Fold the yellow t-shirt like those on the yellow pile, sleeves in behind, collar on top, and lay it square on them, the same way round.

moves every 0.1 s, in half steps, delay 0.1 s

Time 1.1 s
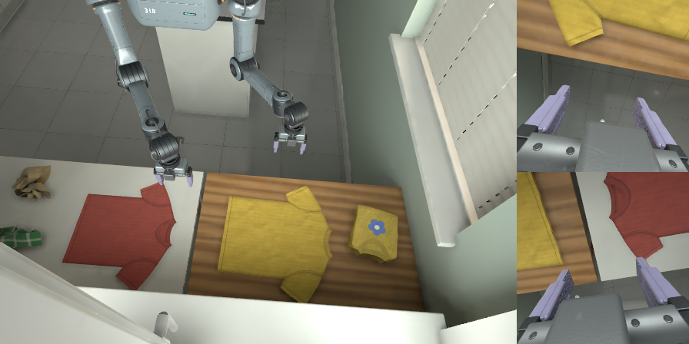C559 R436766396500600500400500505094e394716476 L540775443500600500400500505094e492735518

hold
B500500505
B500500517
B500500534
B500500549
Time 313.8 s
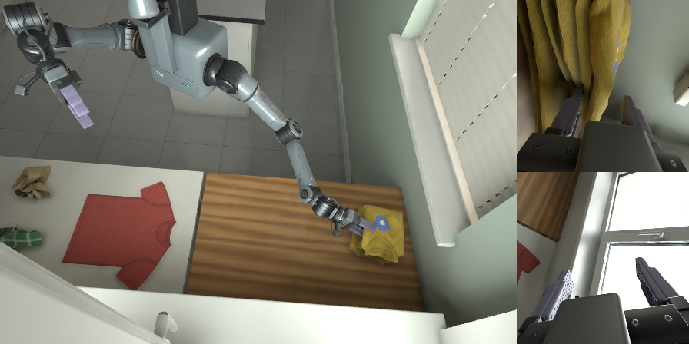C559 R394672386558547433531412465093e333686485 L624812373590529466527404489056e543781472

L497510500
L499510502500500500486
L499510502e502498501
L497510500500500500490
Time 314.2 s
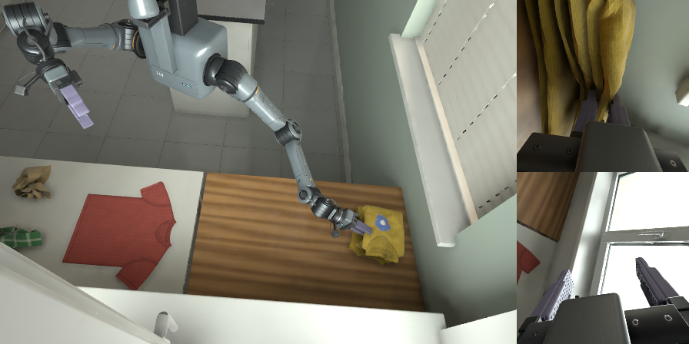C559 R394672386558547433532412465093e333686485 L624814373589529466527404490020e542782472

L497510500
L496510502500500500495
L496508502500500500495
L499508502
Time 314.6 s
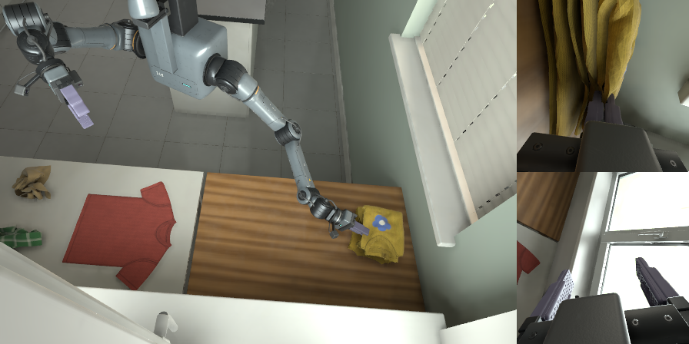C559 R394672386558547433532412465093e333686485 L623816373589529466527404489006e542782472

hold
hold
L498500499500500500490
hold
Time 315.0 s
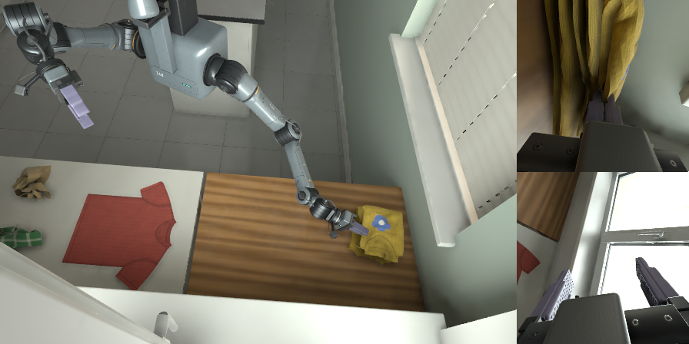C559 R394672386558547433531412465093e333686485 L623817373589529466527404489005e542783472

L497500500
L496500502
L495500503
L495500503
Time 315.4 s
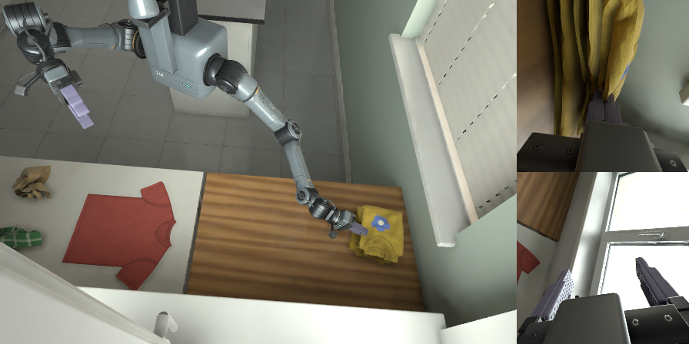C559 R394672386558547433531412465093e333686485 L622817373589529466527404489005e542783472

L494500501
L494500501
L493500502
L493500502
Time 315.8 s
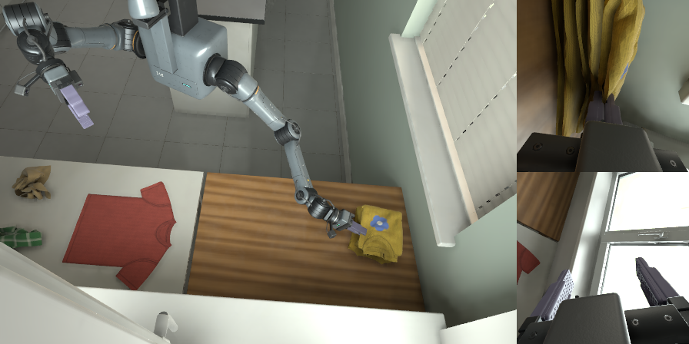C559 R394672386558547433531412465093e333686485 L621817374589529466527404489005e542783473

L494500501
L496500502
hold
hold
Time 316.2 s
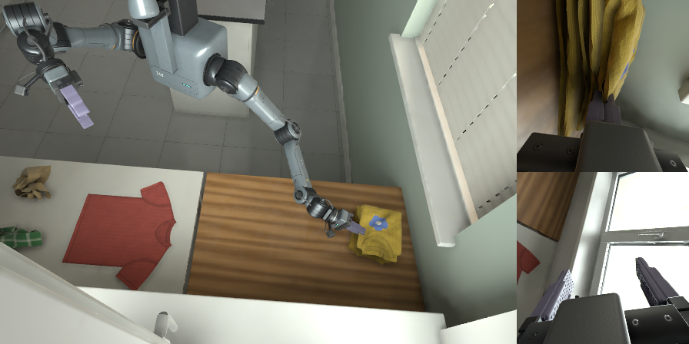C559 R394672386558547433531412465093e333686485 L620817374589529466527404489005e542783474

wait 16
L500500500498500499511
hold
L498502499500500500521
hold
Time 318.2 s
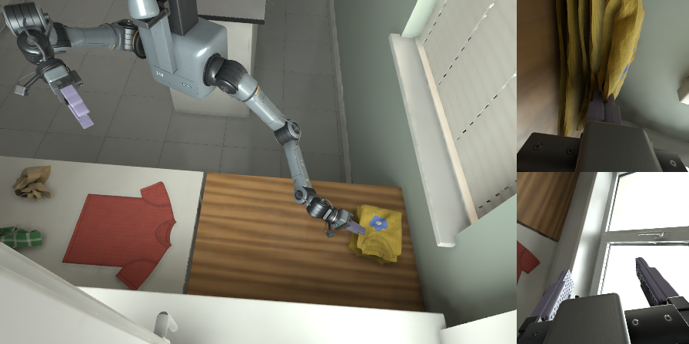C559 R394672386558547433531412465093e333686485 L620817374590529466527404490012e541783474

L500500500
hold
L502500501500500500510
L500498500
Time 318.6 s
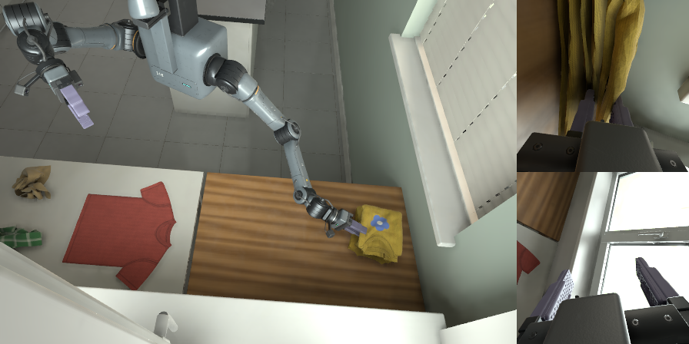C559 R394672386558547433531412465093e333686485 L620817374590529466527404490033e541784474

L501494498500500500508
L503492500
L504492498
L504494498
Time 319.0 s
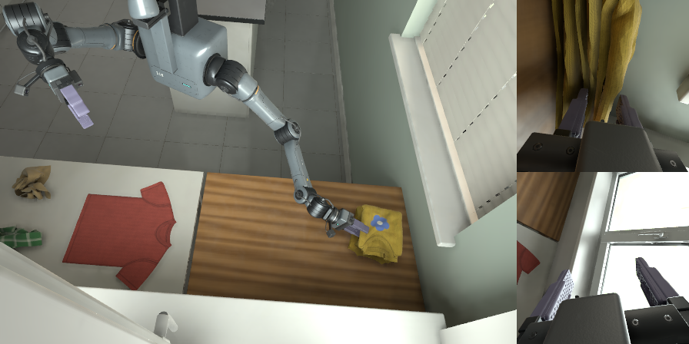C559 R394672386558547433531412465093e333686485 L620816374590529466527404490044e542783474

L503494500
L501492498
L501492498
L498496499
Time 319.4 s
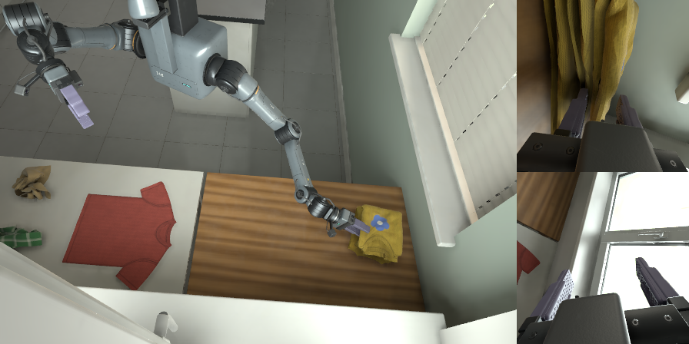C559 R394672386558547433531412465093e333686485 L621815374590529466527404490044e542783474

L494500501
L492502504e505496509
L489502504
L489500504
